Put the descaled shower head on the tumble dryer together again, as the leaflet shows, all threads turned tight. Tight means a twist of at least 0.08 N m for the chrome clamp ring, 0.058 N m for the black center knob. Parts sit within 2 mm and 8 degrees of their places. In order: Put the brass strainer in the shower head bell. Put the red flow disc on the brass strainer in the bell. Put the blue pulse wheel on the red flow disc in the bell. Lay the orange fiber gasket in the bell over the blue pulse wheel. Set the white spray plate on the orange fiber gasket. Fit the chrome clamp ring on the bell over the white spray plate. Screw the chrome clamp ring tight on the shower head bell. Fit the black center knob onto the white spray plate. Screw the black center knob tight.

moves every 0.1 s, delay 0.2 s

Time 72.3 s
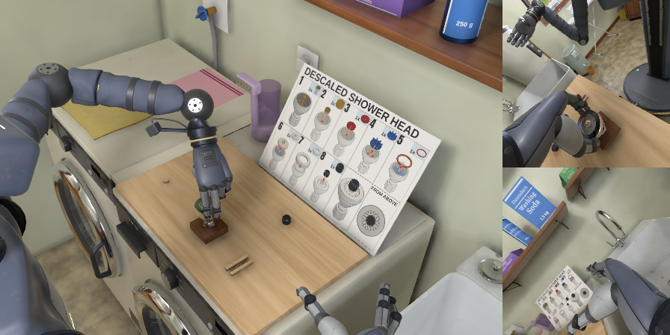C540 R531653363492510599600506507096t515488623i521606624m504606625r487607622l472604602e485723303 L474705462501600500480500598053t516488624i524420625m507419626r490458556l478458551e392646491

L500500500501555501500
L501500500501552501500
L501500500501534502500e526497487
L501500500501513502500
hold
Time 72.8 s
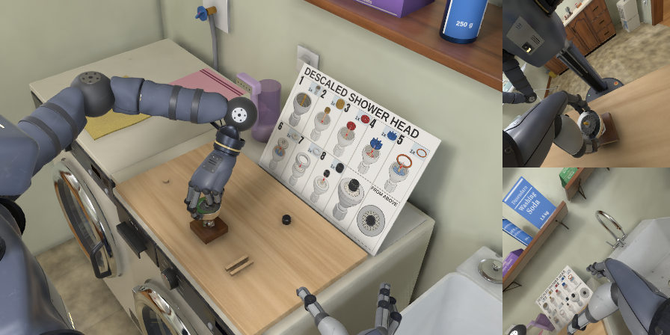C540 R531652363492510599600507507096t515488623i521606624m504606625r487607622l472604602e485723303 L474705462501600500569499573053t516488624i524420625m507419626r490458556l478458551e415647485

L500500500500500500500
hold
Lt500488499i499507500m500507499
L500500500500502501500t500496500i500503500m500503500
L500500500500503500500t500501500i500499500m500499500
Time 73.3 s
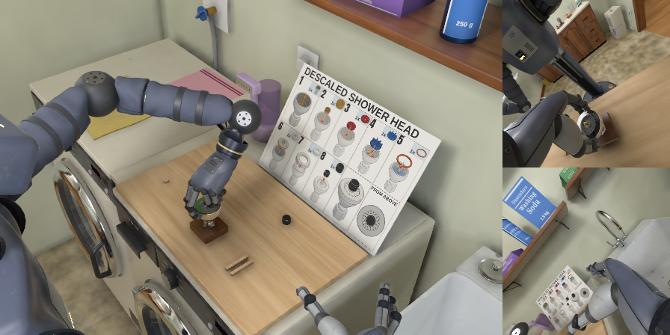C540 R531652363492510599600507507096t515488623i521606624m504606625r487607622l472604602e485723303 L474705462500600500572500569053t515488624i524420625m507419626r490458556l478458551e418646483

L500500500501500500500t500502500i500498500m500498500
L500500500501495500500t500503500i500497500m500497500
L500500500500485500500t500504500i500496500m500496500
L500500500500474500500t500504500i500496500m500496500r500502503l500500502
L500500501500462500500i499497500r500502506l500501503e474501512
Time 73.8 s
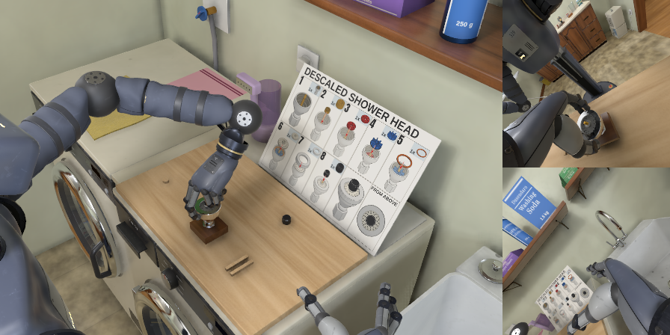C540 R532653363492510599600507507096t515488623i521606624m504606625r487607622l472604602e485723303 L474705462500600500567500574060t515491624i524416625m506415626r490458556l478458551e417646484

L499499501499453500500t500501500r500501505
L499499501499449499500r500500503l501502505e457497515
L499499500500448499500r500500502l501501503
L499499500500448500500r500500502l500500503
L499499499500448500500r500500502l500500502e453495507
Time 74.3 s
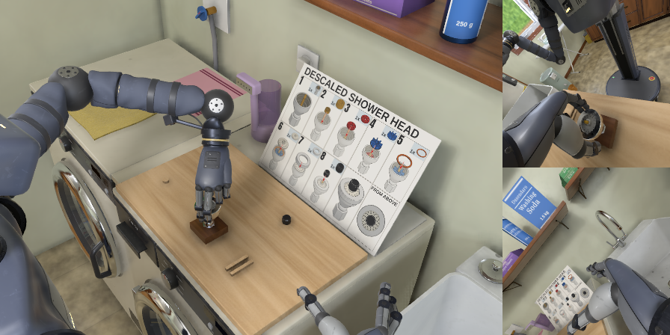C540 R531652363492510599600506507096t515488623i521606624m504606625r487607622l472604602e485723303 L474705462500600501499499600066t515494624i523413625m506413626r490459561l478460556e403646489

L500500499500450499500r500500502
L500499499500453499500r500500502e468483500
L499499499499458499500r500500502l501500501
L500499499499464499500e485481497
L500500499499467500500
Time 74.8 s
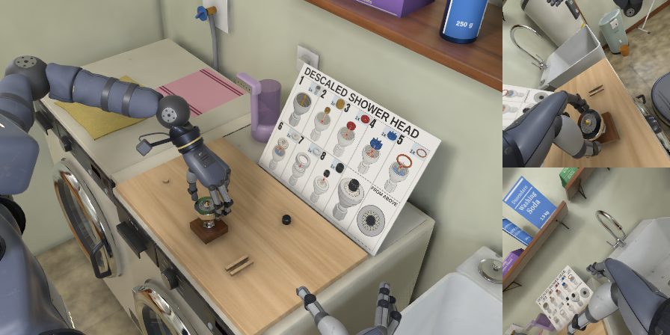C540 R531652363492510599600506507096t515488623i521606624m504606625r487607622l472604602e485723303 L473705462500600501416499554066t515494624i523413625m506413626r490459565l478460559e379640492

L500500499500467501500l500501501e496493499
L500500499500466500500
L500501500500466500500
L501500500500465500500
L501499500500460500500
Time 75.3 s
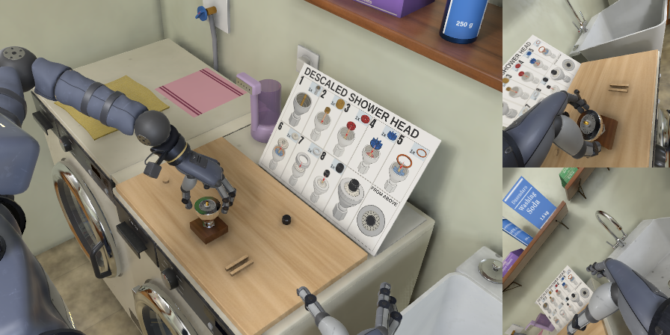C540 R531652363492510599600506507096t515488623i521606624m504606625r487607622l472604602e485723303 L473705462499600500400499495066t515494624i523413625m506413626r490459566l478461560e377636491

L501499500500455500500
L501500500500451500500e542493495
L501500500500449500500
L501500500501448500500e555493486
L501501500500447501500
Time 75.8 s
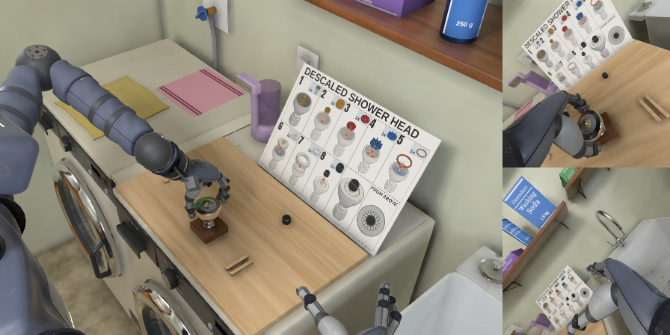C540 R531652363492510599600506507096t515488623i521606624m504606625r487607622l472604602e485723303 L473705462500600499429500429066t515494624i523413625m506413626r490459566l478461560e389635490

L500501500500447501500e548500483
L500500499500451501500
L500500499500469501500
hold
hold
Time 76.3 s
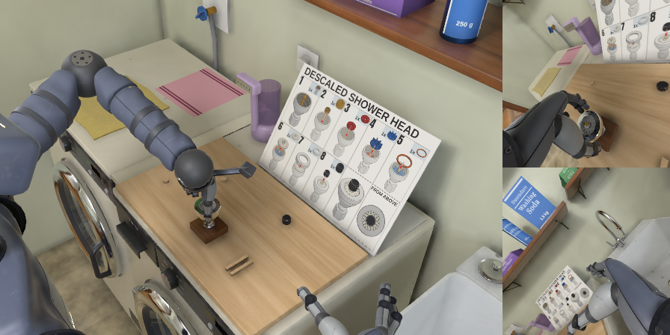C540 R532653363492510599600507507096t515488623i521606624m504606625r487607622l472604602e485723303 L474705462501600500516500401066t515494624i523413625m506413626r490459566l478461560e416635482

hold
L500500500500502500500t500495500i500504500m500504500
L500500500500504500500t500494500m500505500
L500500500500506500500i500504500m500505500
L499500500500511500500t500495500i500505500m500506500
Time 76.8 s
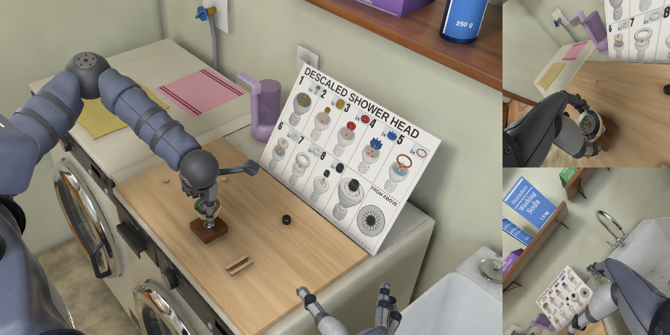C540 R531652363492510599600507507096t515488623i521606624m504606625r487607622l472604602e485723303 L474705462500600500515500401062t515492624i523415625m506414626r490459566l478461560e416635482

L499500500500528500500t499500500i500505500m500501499e480496508
L499500500500545500500i500505500
L499499500500552500500t500496500i500501500m500503499e453498516
L499500500500554500500t501489499i500502499m500506499r500500498l501499498
L499500500500554500500t501484498i499505499m500508499r500500497e446505512
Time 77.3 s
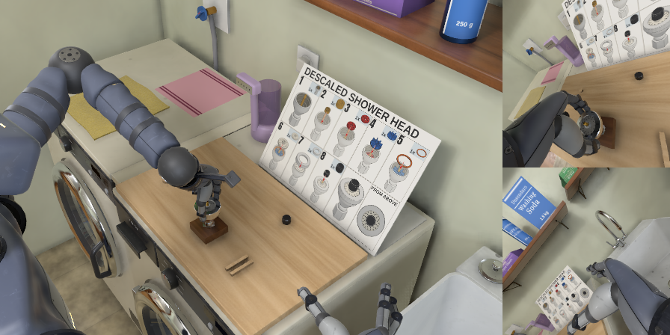C540 R532653363492510599600507507096t515488623i521606624m504606625r487607622l472604602e485723303 L474705462500600500456500410056t515490624i524419626m506418625r490459566l478461560e402633487

L499500500500553500500t500484498i499506499l501500497
L500499501500548499500i499508500m500509499r500500497l501500497e459503504
L500499501499542499500r500500497
L500500501499538500500l500500498e483496499
L500500501499535500500r500500497l500500498
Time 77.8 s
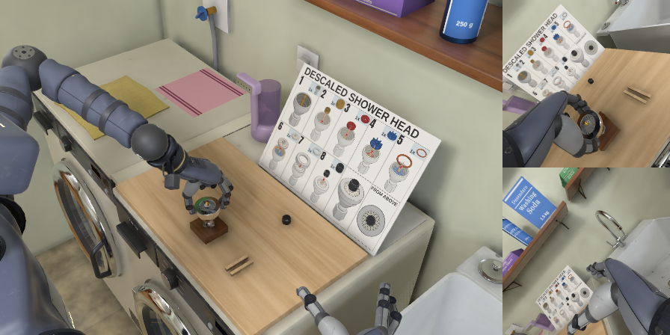C540 R531652363492510599600506507096t515488623i521606624m504606625r487607622l472604602e485723303 L473705462499600501402500480053t516487624i524419625m506419625r490460562l479461556e379635491

L500499502499533500500
L500500502500532500500r500499497l500499498e498515503
L500500502500533500500
L500500501499535500500
L501500501499537500500r500499498l500499498
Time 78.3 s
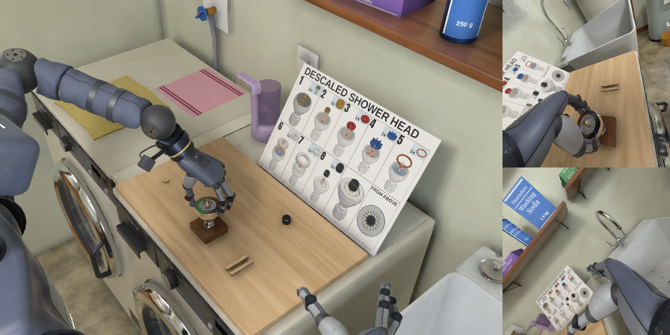C540 R531652363492510599600506507096t515488623i521606624m504606625r487607622l472604602e485723303 L473705462500600501407499536053t516487624i524419626m506419625r490459558l479460553e377637491

L501500501500543501500
L500500501500550501500e538509498
L500500500499554501500
L501500500500554501500r500499499l500499500
L501500500500554501500e551502488
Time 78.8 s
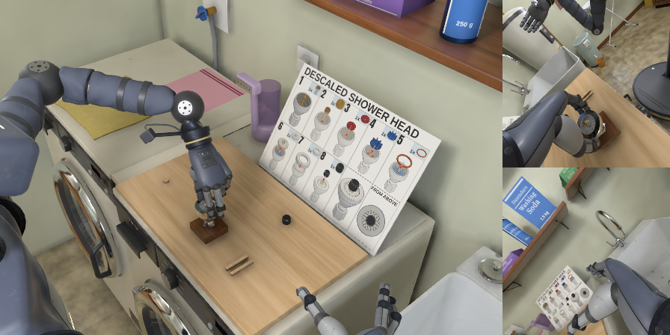C540 R531653363492510599600506507096t515488623i521606624m504606625r487607622l472604602e485723303 L473705462501600501461500592053t516487624i524419626m506419625r490458556l478459551e387644492

L500500500500555501500
L500500500501555501500
L501500500501552501500e541497482
L501500500501534501500
L501500500501513501500
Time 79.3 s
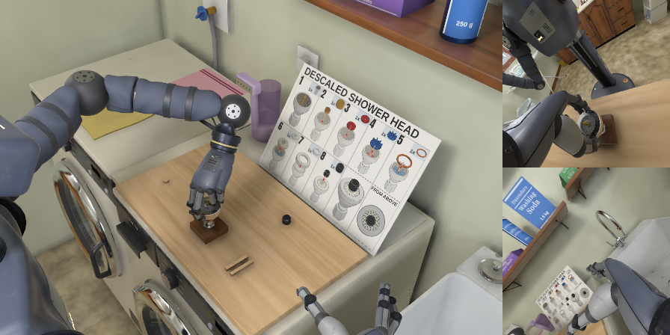C540 R531652363492510599600507507096t515488623i521606624m504606625r487607622l472604602e485723303 L474705462501600500557500582053t516487624i524419626m506419625r490457556l478458551e412647486

hold
L500500501500500500500
hold
Lt499488499i500506499m500507498
L501500500500502500500t500496500i500502500m500503500
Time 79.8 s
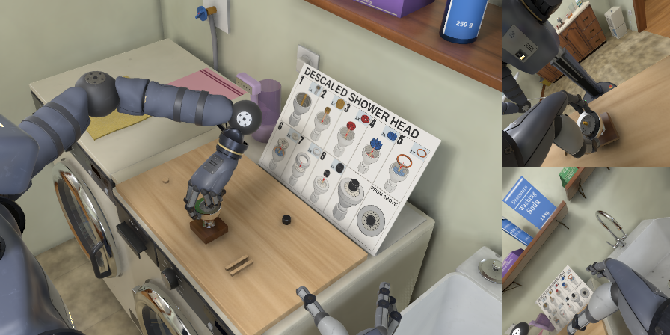C540 R531652363492510599600507507096t515488623i521606624m504606625r487607622l472604602e485723303 L474705462500600500572500569053t516487624i524419626m506418625r490457556l478458551e418646483

L501500500500503500500t500501500i500499500m500499500
L500500500501500500500t500502500i500498500m500498500
L500500500501495500500t500503500i500497500m500497500
L500500500500485500500t500504500i500496500m500496500
L500500500500474500500t500504500i499496500r500501502l500500502
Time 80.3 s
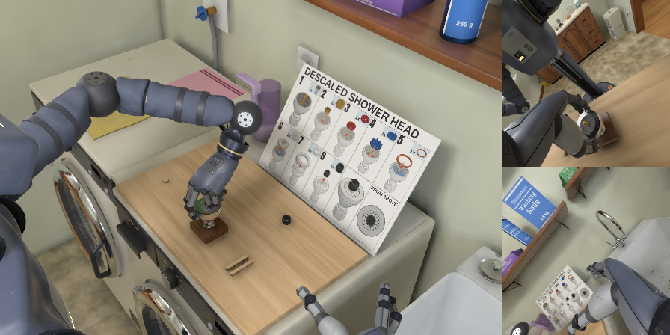C540 R532652363492510599600507507096t515488623i521606624m504606625r487607622l472604602e485723303 L474705462500600500572500570058t516490624i524417626m506416625r490457556l478458551e418646483

L499500501500463500500r500502506l501502505e474499512
L499499500500454499500i500499500r500501505l501503505
L499499500500449499500t499500500r500501507l501502505
L499499500499447500500l500500503e453498513
L499499500499447500500r500501504l500500502
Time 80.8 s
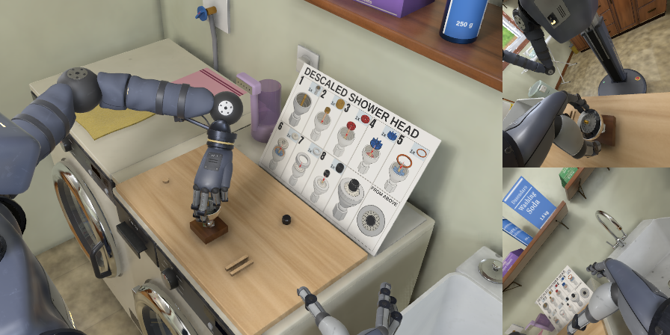C540 R532652363492510599600507507096t515488623i521606624m504606625r487607622l472604602e485723303 L474705462500600501518499598065t516493624i524413626m506413625r490459561l478460556e408646488

L499500500500448499500l500500502
L500500500500451499500e461489503
L500499499500453499500r500500501
L500499499499458499500e477481498
L500499499499464499500
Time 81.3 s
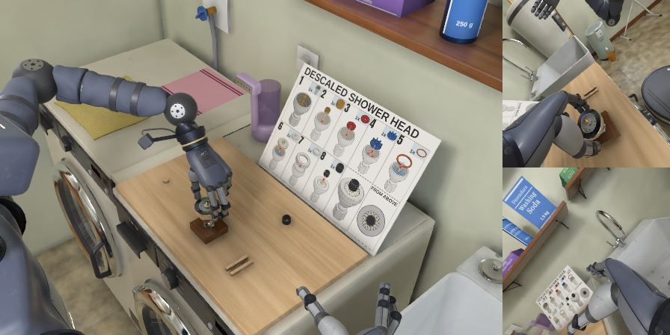C540 R531652363492510599600506507096t515488623i521606624m504606625r487607622l472604602e485723303 L474705462499600501425499566065t515493624i524413626m506413625r490460566l478460559e381642492

L500499499500468500500
L499500499500468501500e495494499
L499500499500467500500
L500501500500466500500
L501500500500465500500
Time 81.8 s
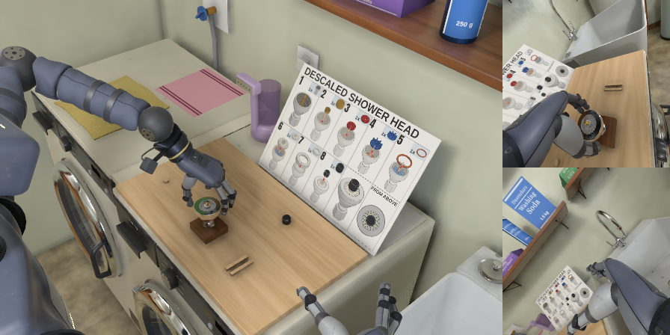C540 R531652363492510599600507507096t515488623i521606624m504606625r487607622l472604602e485723303 L473705462499600500401499515065t515493624i524413626m506413625r490460566l478460559e377636491

L501500500500460500500
L501499500500456500500
L501500500500452500500e541493495
L501500500500449500500
L501500499500448500500
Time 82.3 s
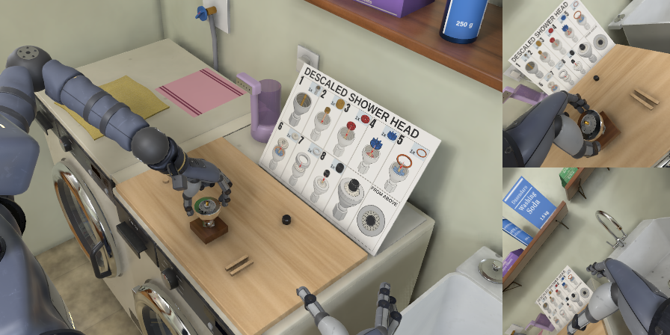C540 R531652363492510599600506507096t515488623i521606624m504606625r487607622l472604602e485723303 L473705462499600499422499438065t515493624i524413626m506413625r490460566l478460559e389635490

L501501499500447501500e553496485
L501500500500447501500
L500500500500450501500
L499501499500467501500e525503489
L500500500500487501500
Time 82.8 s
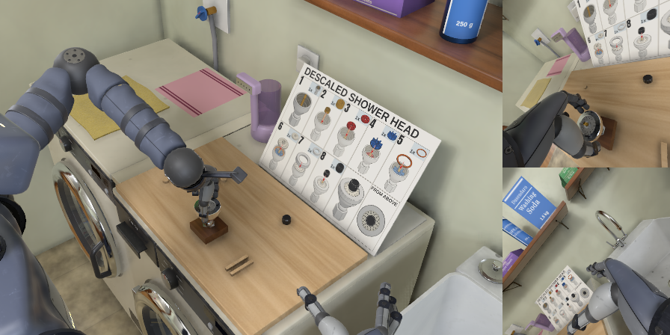C540 R532652363492510599600507507096t515488623i521606624m504606625r487607622l472604602e485723303 L474705462501600500497500400065t515493624i524413626m506413625r490460566l478460559e410633485

hold
L499500500
Lt500496500i500503500m500503500
L500500500500502500500t500495500i500504500m500505500
L500500500500504500500t500495500i500504500m500505500
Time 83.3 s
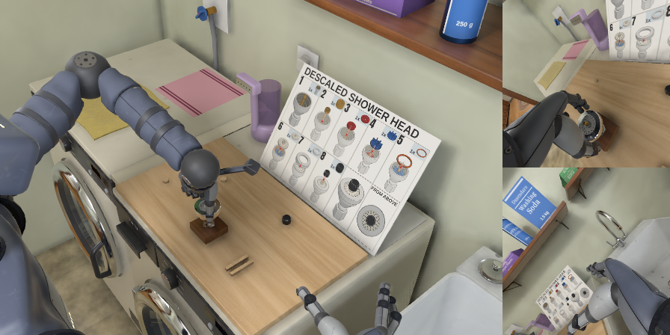C540 R531652363492510599600506507096t515488623i521606624m504606625r487607622l472604602e485723303 L474705462500600500517500402065t515493624i524413626m506413625r490460566l478460559e416634482

L500500500500506500500t500495500i500505500m500505500
L500500500500510500500t500501500i500505500m500501500
L500500500500525500500t500501500i500505500
L500500500500541500500t500495500i500501500m500502500e468497513
L499500500500548500500t501488499i499502499m500505499r500500498l501500498
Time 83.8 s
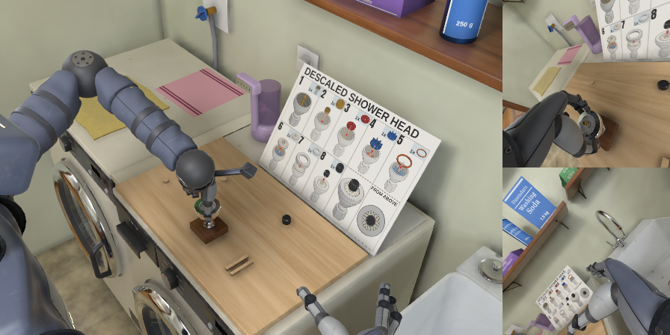C540 R531652363492510599600507507096t515488623i521606624m504606625r487607622l472604602e485723303 L474705462500600500503500400056t515490624i524419626m506417626r490460566l478460559e415634483

L498499500500550499500t501483498i499505499m500507498r500500497e452501514
L499499500500550499500l501500497
L499500501500550500500t500485498i500508499m500509498r500500497
L500499501500548500500i500508500r500500497l500500498e456505506
L500499501500546499500l500500498
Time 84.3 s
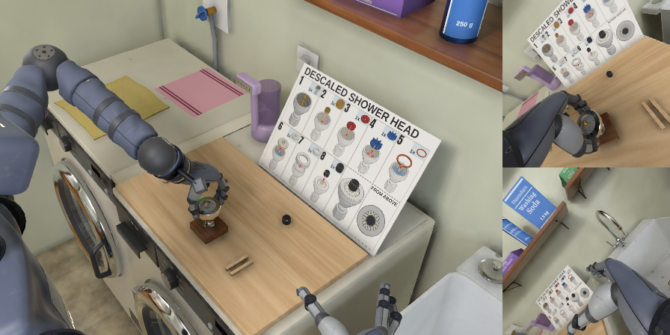C540 R531652363492510599600507507096t515488623i521606624m504606625r487607622l472604602e485723303 L474706462499600500418499443053t516487624i524419625m506418625r490460563l479460557e388635490

L500499501499541499500t499485499r500500497l500500498
L500499501499536500500
L500499501499533500500r500500497l500499498
L501499502500532499500
L501499502500533499500e500519503
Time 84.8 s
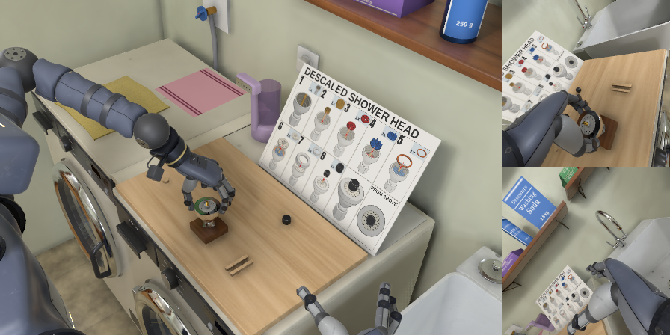C540 R531652363492510599600507507096t515488623i521606624m504606625r487607622l472604602e485723303 L473706462499600500401499513053t516487625i524419626m506418625r491460559l479460554e377637491

L501499501499533500500t499485498m500508499r499499499l500499498e504528504
L500500501499536501500
L500500501500541501500
L501500500500546500500r500499499
L501500500499549500500e539508497
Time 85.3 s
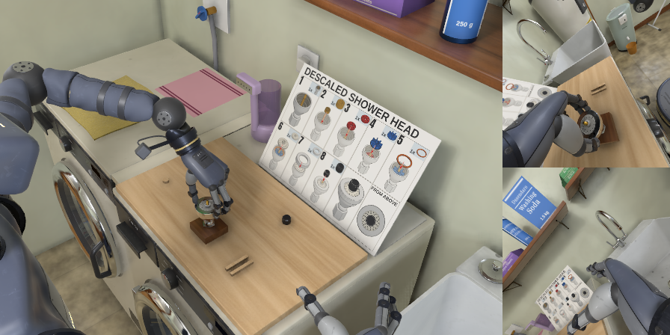C540 R531652363492510599600506507096t515488623i521606624m504606625r487607622l472604602e485723303 L473705462500600501430499571053t516487625i524419626m506418625r490459557l478459551e381646492

L501500500499550501500
L501500500500551501500t496485498i499508499r500498499
L499500500500552501500t494486498i499510499e547502488
L499500500500552501500
L499500500500544500500
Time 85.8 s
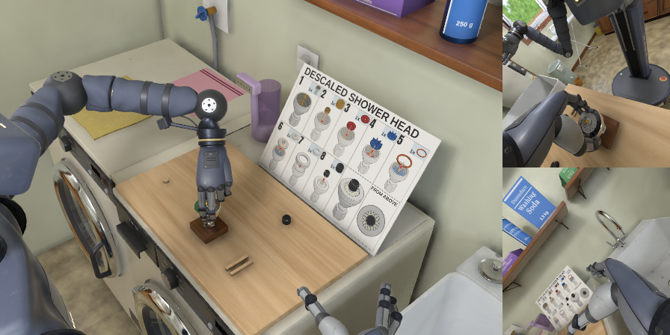C540 R532653363492510599600507507096t515488623i521606624m504606625r487607622l472604602e485723303 L474706462500600500514500599053t518486625i523417626m505419625r490457556l478459551e403650489

L499500500500525500500e518497492
Lt493486498
hold
hold
L499500501501502500500t495491499i500506500m501504499
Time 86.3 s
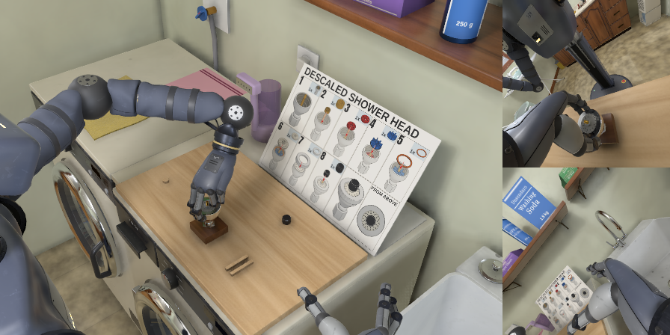C540 R532653363492510599600507507096t515488623i521606624m504606625r487607622l472604602e485723303 L474705462501600499552500586053t518487625i523418626m505419625r490457556l478459551e413649486

L499499501501504500500t499499500i500501500m500501500
L499499501500502500500t500501500i500499500m500499500
L500498501500499500500t500503500i500497500m500498500
L500494501500498500500t500503500i500496500m500497500
L500486500500497500500t500505500i500496500m500496500r500501501l500501501
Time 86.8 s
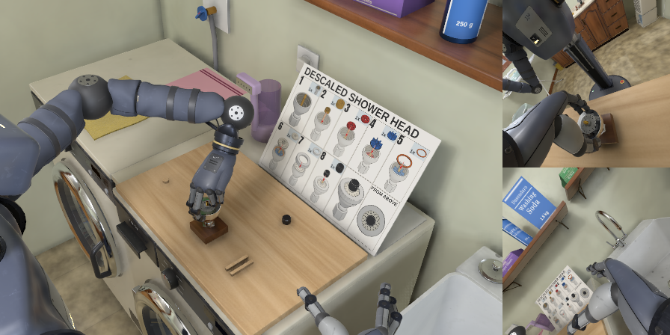C540 R531652363492510599600507507096t515488623i521606624m504606625r487607622l472604602e485723303 L474705462500600500553500585056t518488625i523416626m505417626r490457556l478459551e413649486

L502473499500489500500t499504500i500498500m501497500r500501502l501502503
L505461498500479500500t498503500r500502506l501502506
L510455498500471500500t498501500r500501504l500500504e488478503
L516455497500466500500t498500500i501501500r500503504l500500503
L527462496500464500500r500502503l500500502
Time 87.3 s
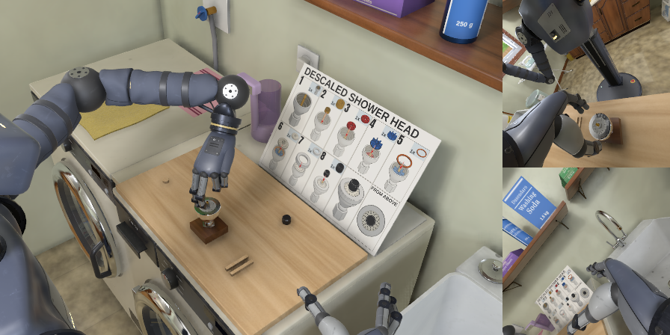C540 R532652363492510599600507507096t515488623i521606624m504606625r487607622l472604602e485723303 L475692462500600500533500594065t517493625i523413626m506413626r490459560l479461555e410645487

L536472495499464500500r500501503
L543489495499464500500r500500502l500500502e511489494
L546505496500464500500
L543520498500464500500r500499501
L539530500500464499500r500499501l501500501
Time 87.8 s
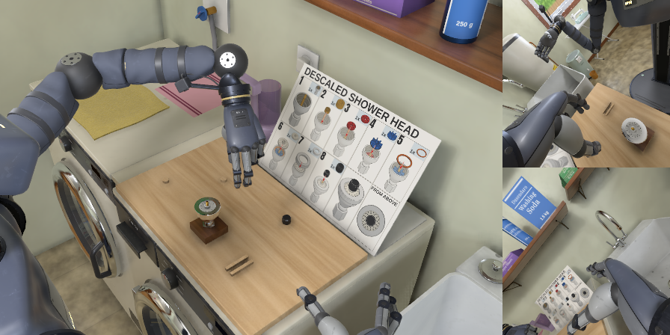C540 R531653363492510599600507507096t515488623i521606624m504606625r487607622l472604602e485723303 L493678460499600500467500594065t515493625i524413626m506413626r490461564l478461558e410636485

L533538502501464499500r500499501e504504499
L528542503501465499500r500500501e505500498
L523545505501465499500e505498497
L518546506500465499500e508495495
L512539506500471499500e510494494
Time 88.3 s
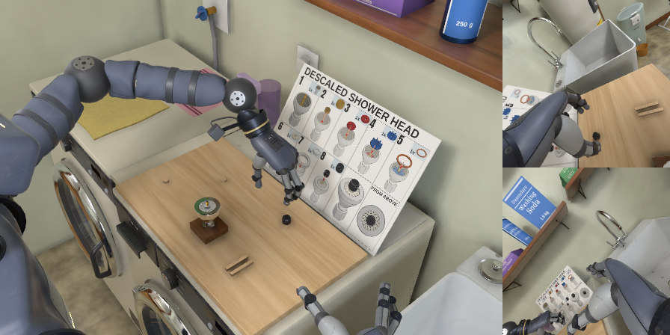C540 R531652363492510599600507507096t515488623i521606624m504606625r487607622l472604602e485723303 L513698462499600500412499548065t515493625i524413626m506413626r490460566l479460559e415637483

L507530505501479499500e510492493
L503520503501487500500
L501511502500492500500
L500505501500496500500
L500503500501498500500
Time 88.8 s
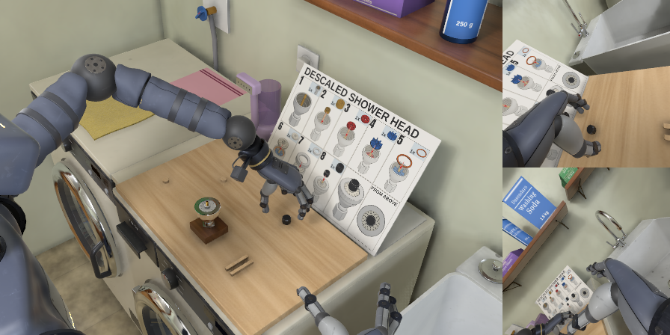C540 R532652363492510599600507507096t515488623i521606624m504606625r487607622l472604602e485723303 L517712464500600500401500514065t515493625i524413626m506413626r490460566l479460559e420634480

hold
L500500500
hold
hold
L502504505t500493500i500508500m501508500
L504510509t500489500i500511500m501512500
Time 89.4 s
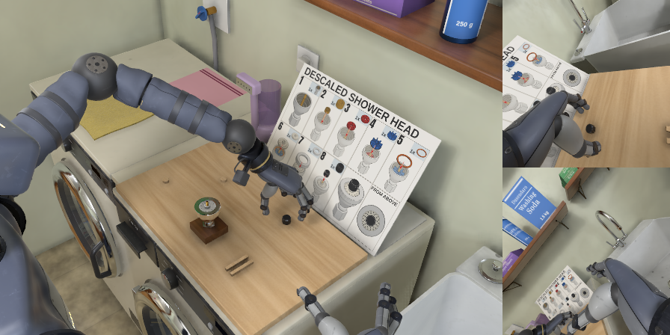C540 R531652363492510599600507507096t515488623i521606624m504606625r487607622l472604602e485723303 L517713464500600500401500512065t515493625i524413626m506413626r490460566l479460559e420634480

L505515511t500489500i500511500m500512500
L505517510t500490500i500511500m500512500
L503515506t500491500i500506500m500506500
L501510502t500497500i500505500m500505500
L500506500t500496500
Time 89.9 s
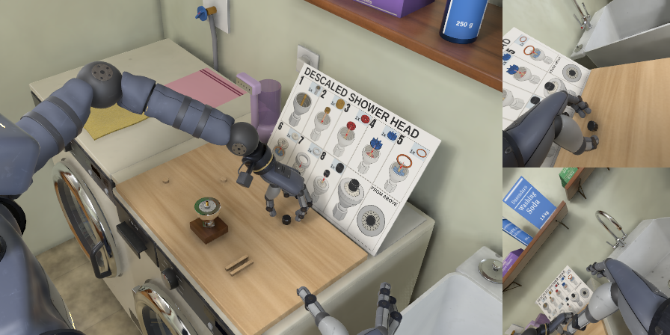C540 R532653363492510599600507507096t515488623i521606624m504606625r487607622l472604602e485723303 L519719469500600500401500512038t515480625i524428626m506428626r490460566l479460559e422641480

L500504500t500497499i499504499m500503499
Lt500498500i500501500m500501500
hold
Lm500499500
hold
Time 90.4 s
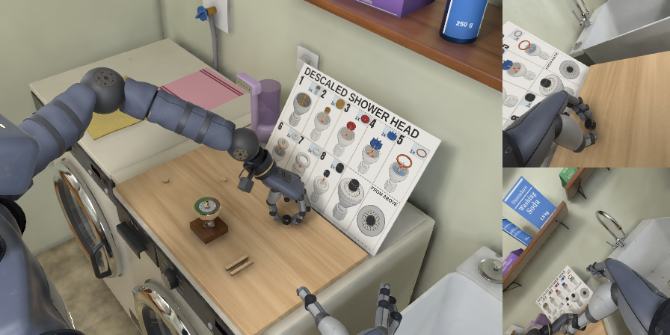C540 R531652363492510599600506507096t515488623i521606624m504606625r487607622l472604602e485723303 L519722469500600500401500512028t516475624i524432625m506432625r490460566l479460559e422642480

Lt500495500i500505500m500505500
Lt500494500i500506500m500505500
Lt500494500i500506500m500505500
Lt499495500i500506500m500505500
Lt499495500i500506500m500505500
Lt500499500i499502500m500505500
Lt501497499i499503499m500501499
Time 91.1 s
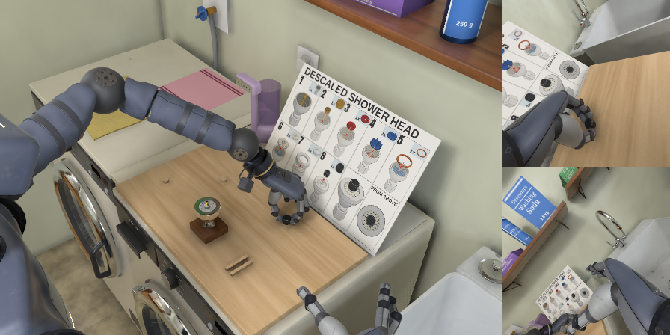C540 R531652363492510599600507507096t515488623i521606624m504606625r487607622l472604602e485723303 L519722469500600500401500512017t515470625i524437626m506437625r490460566l479460559e422642480

Lt501489497i499506498m500503498r500499499l500500499
Lt502482494i499509497m499505497r500500497l500500497
Lt502478492i498511496m499508496
L500499500t502480493r500500497
L499495500i498512496r500500497l501500498
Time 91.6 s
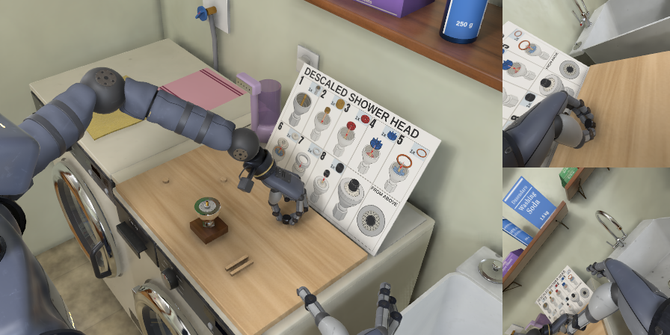C540 R531652363492510599600507507096t515488623i521606624m504606625r487607622l472604602e485723303 L519722469500600500401500512014t515468625i524439626m506440625r490460565l479460558e422642480

L497489499500499500500i498512496m500508497l501499498
L490481498499494500500t501482494r500500497l500500498
L482474498499489500500r500500497l500500498e482478506
L473472497500485500500e472479510
L467474495500482500500r499499498l500499498e468484511
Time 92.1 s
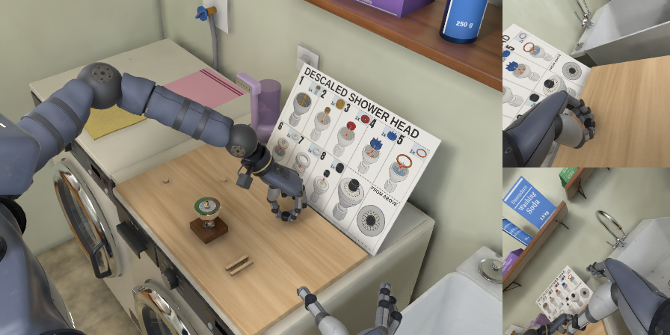C540 R532653363492510599600507507096t515488623i521606624m504606625r487607622l472604602e485723303 L517717468500600500400500509012t515467624i525440626m506440625r491460560l479460555e420638481

L464476495500481500500e468484509
L463480495500481500500
L462482495500481501500r500499499l500499498
L460484494499481501500
L459486494499481501500
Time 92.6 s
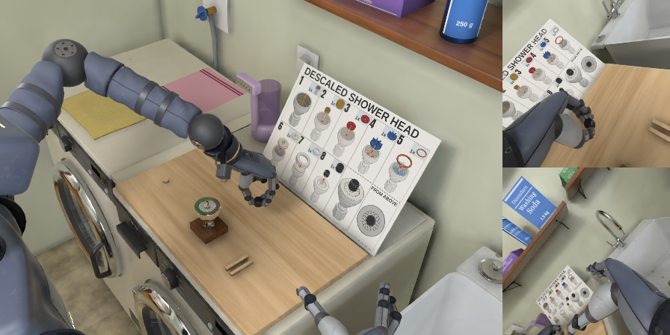C540 R531652363492510599600506507096t515488623i521606624m504606625r487607622l472604602e485723303 L498703466501600500404501474012t514467624i525440626m506440625r490459558l478459552e401627486

L460489495500481501500r500499499e478490501
L465492496500484501500e482491500
L472496496500487501500
L482500497500492501500
L490501499500496501500
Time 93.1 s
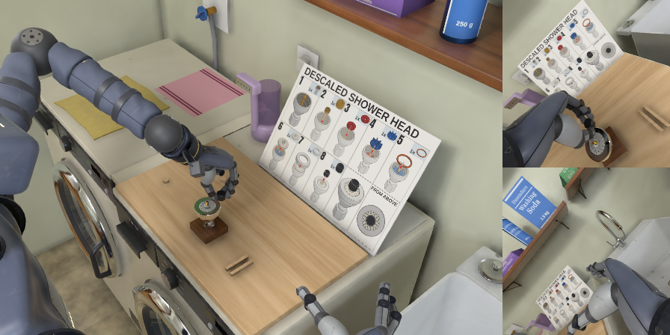C540 R531652363492510599600506507096t515488623i521606624m504606625r487607622l472604602e485723303 L478696463501600500417501444012t514467624i525440626m506440625r490458556l478458551e389623487

L495501500499498501500
hold
L499501499500499501500
hold
L500501500
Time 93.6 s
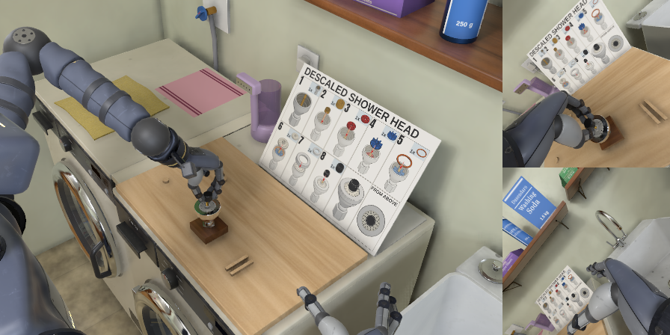C540 R531652363492510599600507507096t515488623i521606624m504606625r487607622l472604602e485723303 L474697462500600500421500439012t514467624i525440626m506440625r490458556l478458551e388623487

hold
hold
hold
L500501500
L500502500
L499503500
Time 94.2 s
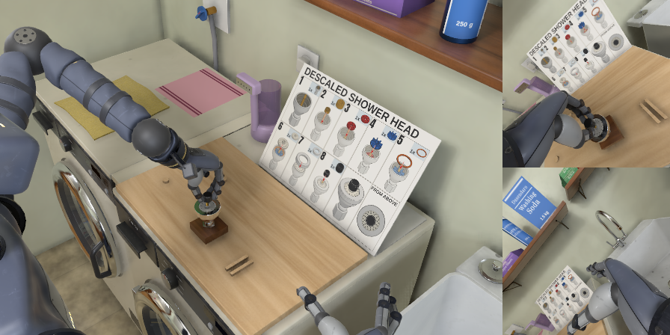C540 R531652363492510599600506507096t515488623i521606624m504606625r487607622l472604602e485723303 L474697462500600500421500438012t514467624i525440626m506440625r490458556l478458551e388624487

L499504500
L500505500
L500505500
L500504500
L500503500
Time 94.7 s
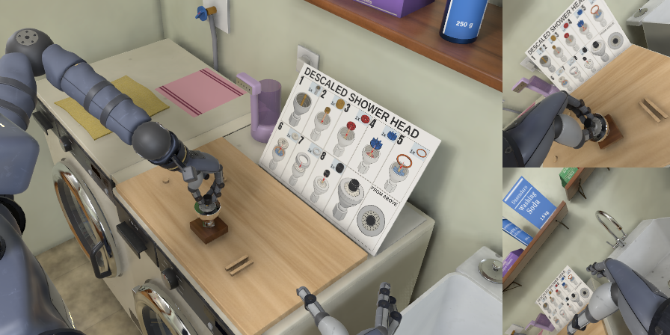C540 R531652363492510599600506507096t515488623i521606624m504606625r487607622l472604602e485723303 L473700462500600500421500438012t514467624i525440626m506440625r490458556l478458551e389625488

L500502500
hold
hold
hold
L500501500500508500500
L500500500500517500500e483514506
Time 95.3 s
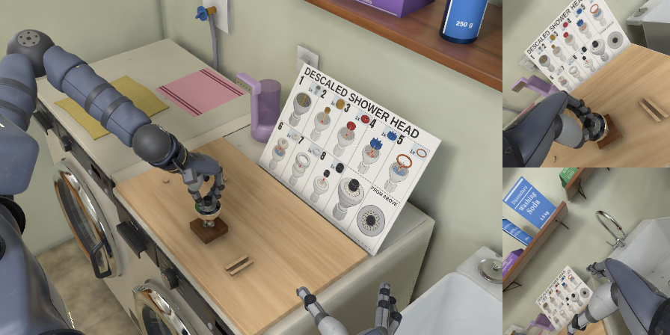C540 R531652363492510599600506507096t515488623i521606624m504606625r487607622l472604602e485723303 L473700462500600500421500438012t514467624i525440626m506440625r490458556l478458551e389625488

L499500501500528500500
L499501501500537500500
L499501500500539500500
L500500501500537500500
L501500501500535500500t503482494i497512496r499499500
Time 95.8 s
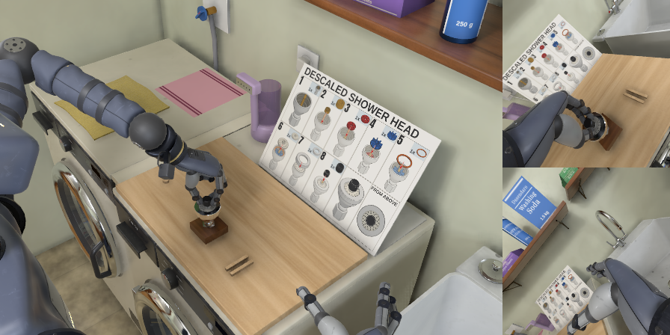C540 R531652363492510599600506507096t515488623i521606624m504606625r487607622l472604602e485723303 L473700462499600500402499480012t514467624i525440626m506440625r490458556l478458551e380630490

L501501501500534500500
L500500501500534499500
L500500501500535499500
L500501500500536500500
L500501500500542500500
